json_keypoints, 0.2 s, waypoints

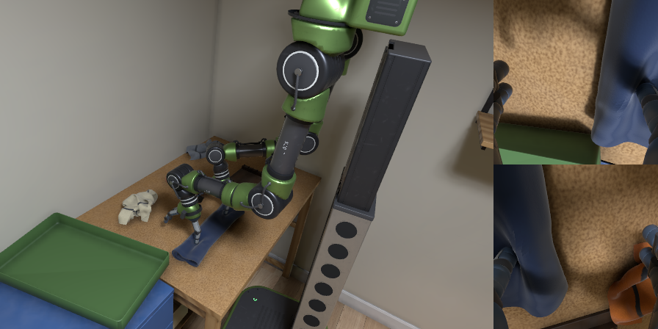R 398 -49 58, 25 -3 -97, 96 -13 25, 120, tips 0 -67 147, 12 70 147, -12 70 147. L 426 154 58, 25 -4 -97, -96 13 -25, 123, tips 0 70 146, 12 -70 147, -12 -70 146. Base. Camera -36 956 939, 25 -81 -52, -92 -37 13
{"right": {"points": [368.4, -44.8, 174.5, 331.2, -39.4, 40.9, 465.2, -57.7, 75.9], "thumb": [0.0, -66.7, 146.7], "index": [11.5, 69.9, 146.9], "middle": [-11.5, 70.3, 146.6]}, "left": {"points": [396.0, 159.1, 174.3, 357.6, 163.8, 40.1, 494.2, 145.1, 76.1], "thumb": [0.0, 69.7, 146.2], "index": [11.5, -69.8, 146.5], "middle": [-11.5, -70.0, 146.4]}, "base": [0.0, 0.0, 0.000]}

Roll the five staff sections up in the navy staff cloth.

{"right": {"points": [368.6, -45.5, 171.9, 333.0, -40.6, 37.7, 466.9, -58.8, 74.6], "thumb": [0.0, -67.7, 146.8], "index": [11.5, 70.0, 146.8]}, "left": {"points": [396.7, 158.9, 172.7, 360.9, 163.2, 38.5, 494.6, 144.9, 75.1], "thumb": [0.0, 67.7, 146.2], "index": [11.5, -69.9, 146.4], "middle": [-11.5, -70.1, 146.3]}, "base": [-0.1, 0.1, 0.000]}
